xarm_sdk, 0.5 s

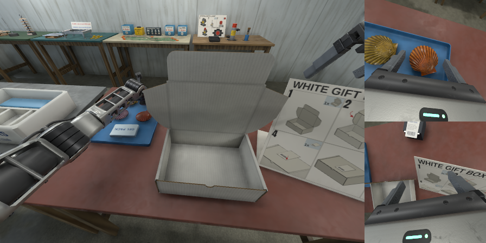R 448 -330 318, 47 4 -88, 8 -100 0, 110. L 733 216 36, 71 -1 -71, -1 -100 0, 96. Base. Head 3 42. Camera 123 5 441, 74 4 -67, 6 -100 0
right.set_servo_cartesian([447.9, -329.8, 318.4, -179.9, -28.0, 4.5])
right.set_gripper_position(850)
left.set_servo_cartesian([732.8, 215.9, 36.4, 180.0, -45.2, -0.6])
left.set_gripper_position(742)
base.move(0.0, 0.0, 0.0)
head.move(3.4, 42.3)

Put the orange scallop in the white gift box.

right.set_servo_cartesian([448.0, -329.9, 318.3, -179.9, -28.0, 4.5])
left.set_servo_cartesian([750.2, 216.0, 21.4, 180.1, -45.3, -0.6])
